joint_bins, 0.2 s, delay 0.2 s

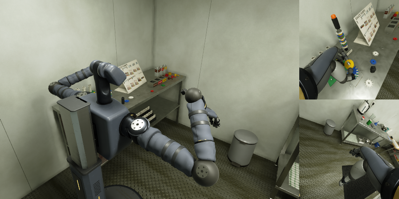R joints 113 98 -68 133 -95 108 -123, 330 -429 1085, 0 0 -100, 87 -50 0, 96, tips 15 -12 123, 21 106 124, 4 106 125, -13 107 122, -28 104 102. L joints 103 96 -82 121 64 -85 91, 457 487 1037, 35 -19 -91, -49 -87 0, 15, tips 17 -26 107, 17 -67 108, 6 -45 63, -10 -43 56, -22 -42 51. Torso joints 603. Base. Camera -431 -663 1613, 70 54 -46, 62 -78 2

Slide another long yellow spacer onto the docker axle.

128 128 128 128 128 128 128 255 128 128 128 128 128 128 128 128 128 128 128 128 128 128 128 118 132 119 132 117 143 137 1 128 128 128 128 128 128 128 128 128 128 128 128 128 128 128 128 128 128 128
